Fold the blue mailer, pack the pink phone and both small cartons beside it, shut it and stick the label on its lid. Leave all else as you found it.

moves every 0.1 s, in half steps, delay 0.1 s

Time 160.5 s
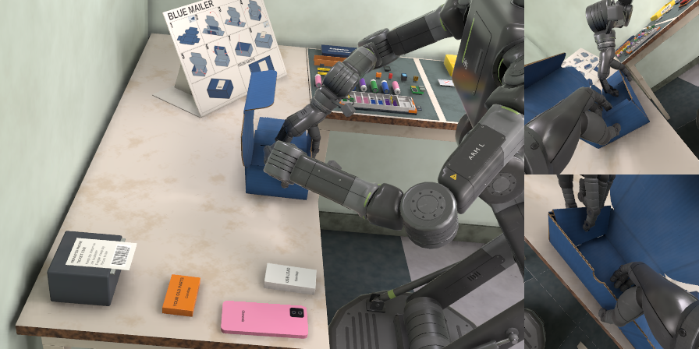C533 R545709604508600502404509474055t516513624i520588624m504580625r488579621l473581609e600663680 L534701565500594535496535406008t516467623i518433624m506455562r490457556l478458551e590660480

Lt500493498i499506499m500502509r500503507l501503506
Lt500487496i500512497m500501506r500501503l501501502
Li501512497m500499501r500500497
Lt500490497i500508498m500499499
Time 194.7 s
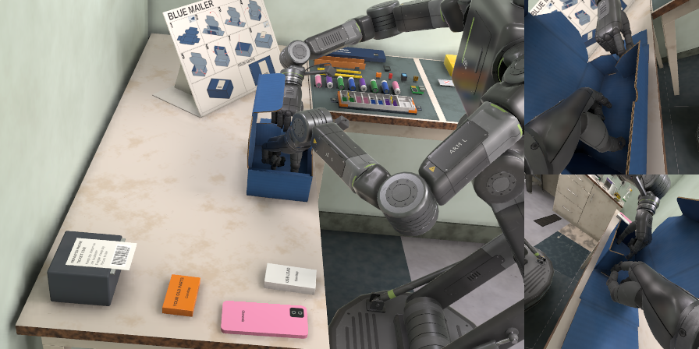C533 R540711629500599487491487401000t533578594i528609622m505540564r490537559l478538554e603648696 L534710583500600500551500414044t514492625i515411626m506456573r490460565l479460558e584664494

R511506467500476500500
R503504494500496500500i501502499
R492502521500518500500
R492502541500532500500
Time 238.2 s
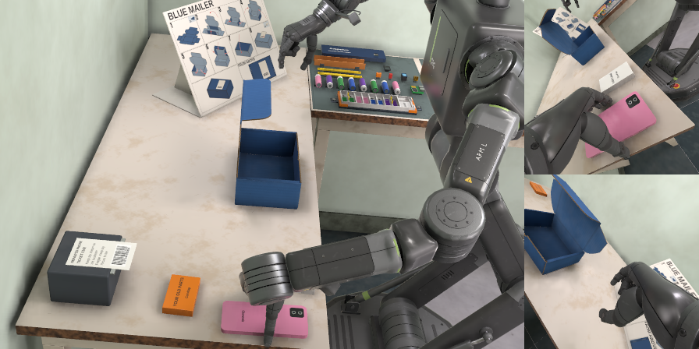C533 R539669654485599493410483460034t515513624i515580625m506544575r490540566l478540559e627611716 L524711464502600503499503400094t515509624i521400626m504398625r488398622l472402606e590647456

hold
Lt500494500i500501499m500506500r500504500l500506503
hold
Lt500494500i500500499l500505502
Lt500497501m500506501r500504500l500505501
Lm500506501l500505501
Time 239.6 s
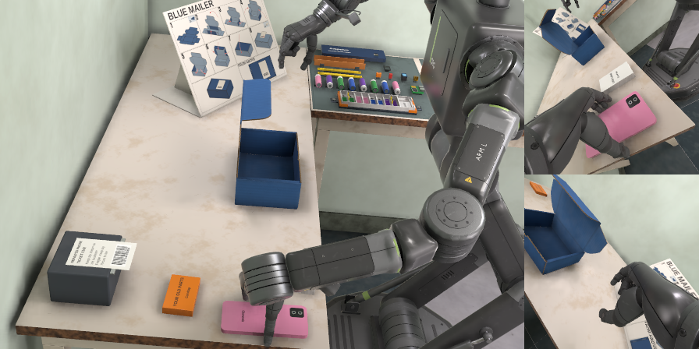C533 R539669654485599493410483460034t515513624i515580625m506544575r490540566l478540559e627611716 L523711464502600503499503400092t516508624i521397625m504406625r488411622l473416611e590647456

Lr500504500
Lr500499500
hold
Lt499492502i500502501m500501500r500493500l500496498
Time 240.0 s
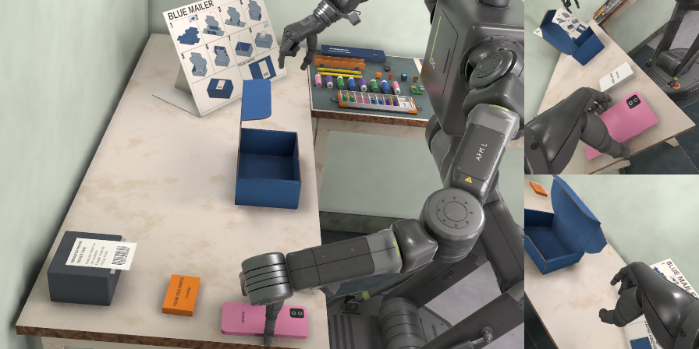C533 R539669654485599493410483460034t515513624i515580625m506544575r490540566l478540559e627611716 L523711464502600503499503400092t516508624i521397625m504406625r488414622l472410609e590647456

Lt500483503i500506502m500504500
Lt500474503i500511503m500506500
Lt500472502i500510502m500507500r500501500
hold
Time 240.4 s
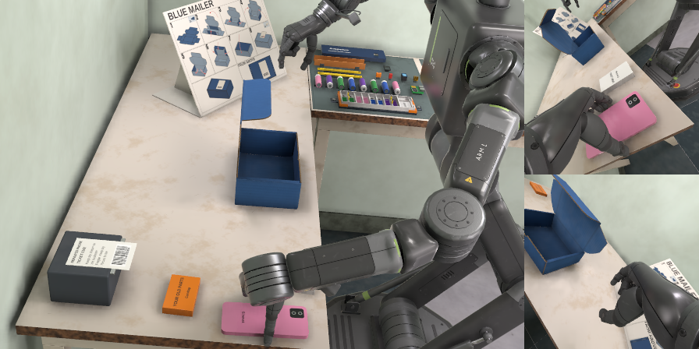C533 R539669654485599493410483460034t515513624i515580625m506544575r490540566l478540559e627611716 L524711464502600503500503400085t515505625i521403627m504408625r488407622l473409609e590646456

hold
Lr499500500
Lr500499500
hold
hold
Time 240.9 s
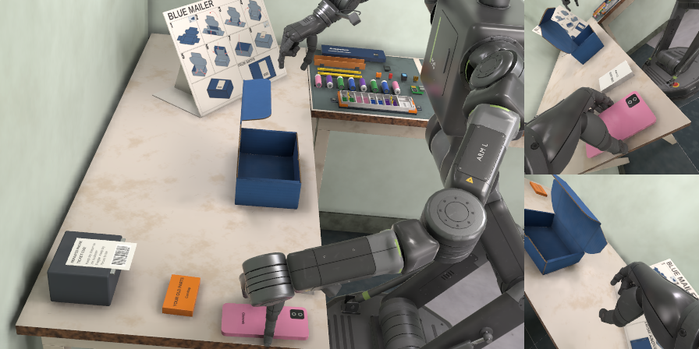C533 R539669653485599493410483460034t515513624i515580625m506544575r490540566l478540559e627611716 L524711463502600502500502400079t515502625i521408628m504410625r488408622l473409609e590646456

Lr500501500
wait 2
L501506510t501475501i500503501m500503500r500499500
L501504510
Lm500503500
L501502510r500501500
L501498512
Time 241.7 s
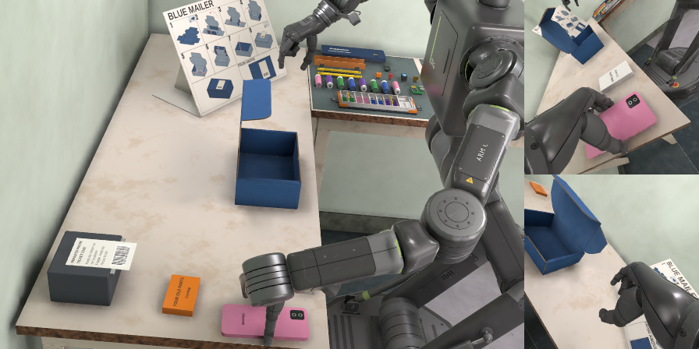C533 R539669653485599493410483460034t515513624i515580625m506544575r490540566l478540559e627612716 L524711463502600502500502400077t514502625i521409628m504412625r488408622l473409608e590646456

L499492512e500490496
L499484512t502475500i500503500m500502500r500502500l499498499
L500482502t500485499i499506500m500509499
L502488498t500487499i499508501m500511499
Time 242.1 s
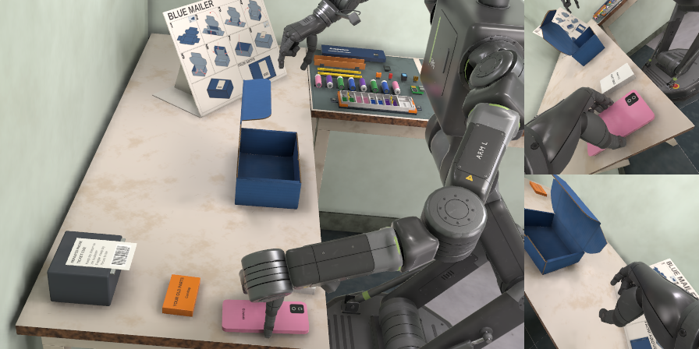C533 R539669654485599493410483461034t515513624i515580625m506544575r490540566l478540559e627611716 L523709465503600503499503400069t515491626i521407628m504408625r488409622l473409609e590645455

Lt501488497i500507499m500507500r500502500l500501500
Lt501483494i500513496m500513499r500502500
Lt499497499i501489497m500503501r500504500l499503500
Li501489498m500504501r500504500l499501499
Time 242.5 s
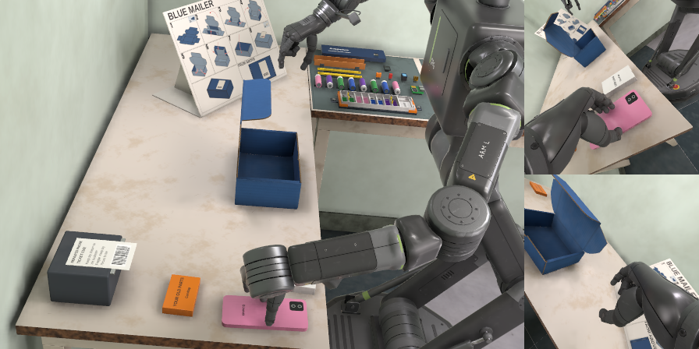C533 R539669654485599493410483460034t515513624i515580625m506544575r490540566l478540559e627611716 L524707464503600503499503400035t516471623i520420627m504422625r488412622l474414610e591644454

Lt499506503i501494500m500503501r500504500l499499499
Lt500501501i500503499r500505500l499497498
Lt500514500i500509500m500493500r500503500l499500499
Lt500520500i500501500m500486500r500496500l499494498
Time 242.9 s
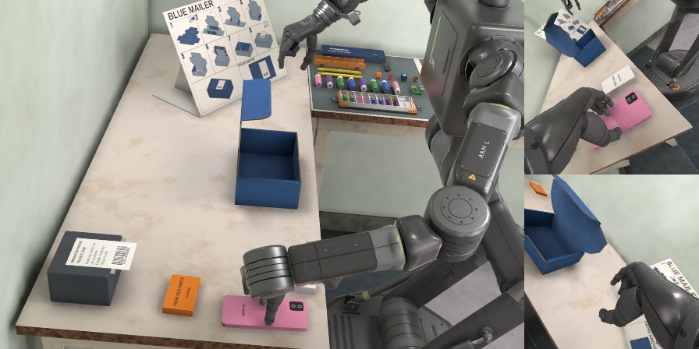C533 R539669654485599493410483460034t515513624i515580625m506544575r490540566l478540559e627611716 L524707464503600503499503400038t515473625i521413626m504428625r488417622l473418611e591644454

Lt500523500i500493500m500482500r500489500l499490497
Lt500520500i500486500m500482500r500484499l499484495
Lt500517500i500487501m500484500r500486499l499483494
Lr500490500
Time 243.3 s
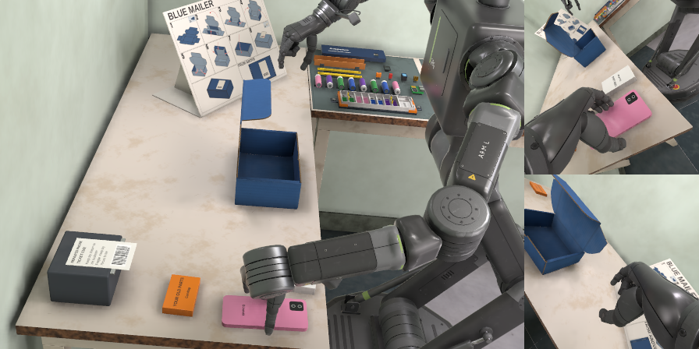C533 R539669654485599493410483460034t515513624i515580625m506544575r490540566l478540559e627611716 L524707464503600503499503400074t515497625i521408626m504409626r488408622l473411609e591644454

Li500496500
hold
hold
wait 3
L500496500
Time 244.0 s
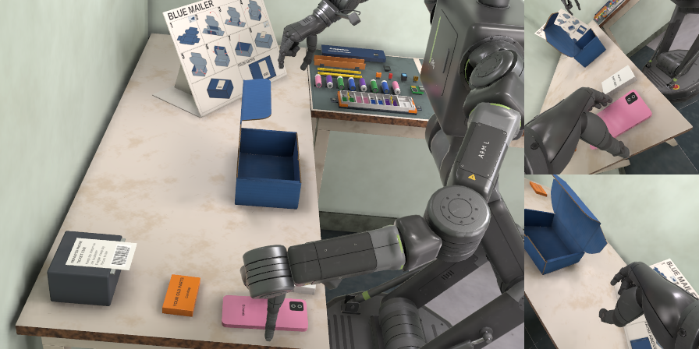C533 R539669654485599493410483460034t515513624i515580625m506544575r490540566l478540559e627611716 L524707464503600503499503400095t515508624i521399626m504399626r488398622l473401605e591644454

L498482500
L498468500
L498462502
L498466502
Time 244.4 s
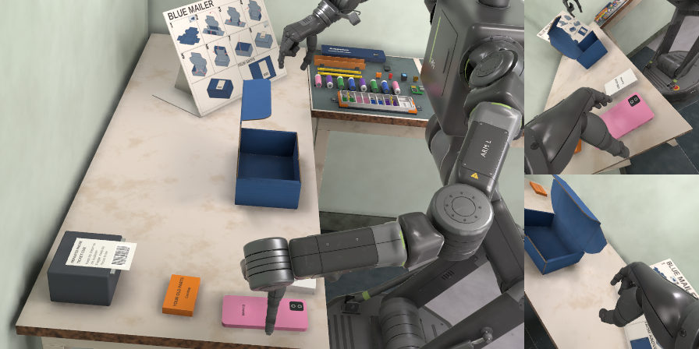C533 R539669654485599493410483460034t515513624i515580625m506544575r490540566l478540559e627611716 L524702464503600503499503400095t515508624i521399626m504399626r488398622l473401605e591643454

L498482500
L500496500
hold
hold
L501522512
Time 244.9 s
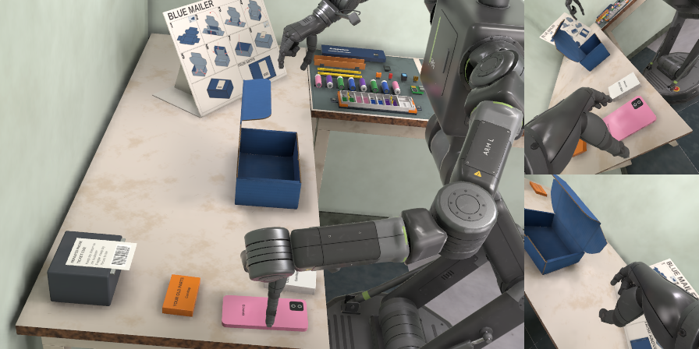C533 R539669654485599493410483460034t515513624i515580625m506544575r490540566l478540559e627611716 L523699464503600503499503400095t515508624i521399626m504399626r488398622l473401605e592641453

L500540524500502500500
L500548522
L499544512
L502540504
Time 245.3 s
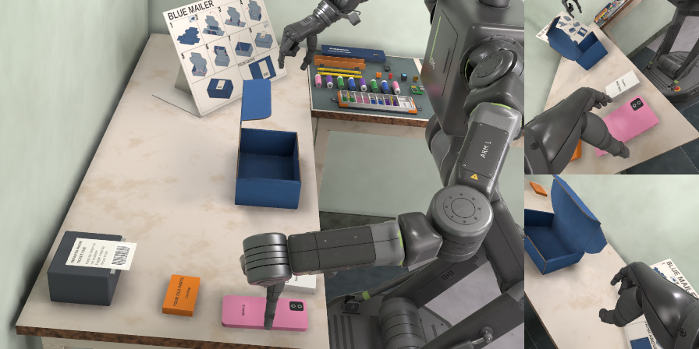C533 R539669654485599493410483460034t515513624i515580625m506544575r490540566l478540559e627611716 L523705468503600503498503400095t515508624i521399626m504399626r488398622l473401605e591644454

L500534500
L500522498
hold
hold
